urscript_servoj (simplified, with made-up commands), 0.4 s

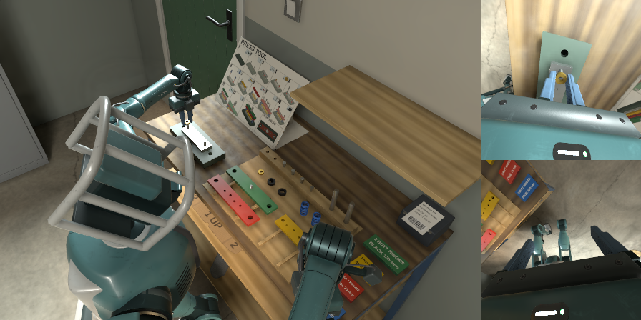R joints 140 43 -109 105 -51 98 -121, 375 -181 337, 0 0 -100, 0 -100 0, 110. L joints 111 117 -101 76 -101 95 -102, 153 724 82, 0 0 -100, 88 47 0, 21. Torso joints 338. Base. Camera 194 -481 1055, 10 70 -71, 99 -14 0
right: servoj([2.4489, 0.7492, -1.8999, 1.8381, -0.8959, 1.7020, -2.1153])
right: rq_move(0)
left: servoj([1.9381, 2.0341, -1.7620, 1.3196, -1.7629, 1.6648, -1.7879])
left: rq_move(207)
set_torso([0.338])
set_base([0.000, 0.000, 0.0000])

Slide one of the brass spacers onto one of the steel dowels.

right: servoj([2.4500, 0.7490, -1.8992, 1.8364, -0.8948, 1.7038, -2.1160])
left: servoj([1.9714, 2.0453, -1.8281, 1.3197, -1.7702, 1.6252, -1.7873])
left: rq_move(233)
set_base([0.000, 0.000, 0.0001])
